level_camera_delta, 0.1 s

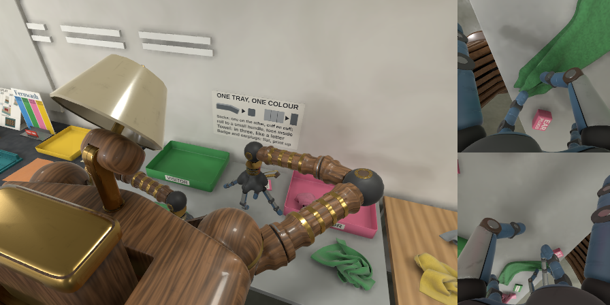R 99 910 851, 0 100 0, -58 0 -82, 52, tips 0 -36 179, 144 0 160, 0 36 179, -144 0 159. L -215 1072 746, -1 100 2, -23 -2 97, 41, tips 0 31 179, 145 0 159, 0 -30 179, -146 0 157. Base. Camera 1908, 0 60 80, 100 1 0

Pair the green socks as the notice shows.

R500500500500500500501t500500500i503500497m500501500r497500498 L500510500500500500501t500500501i500500500m500500500r500500501 B500500500
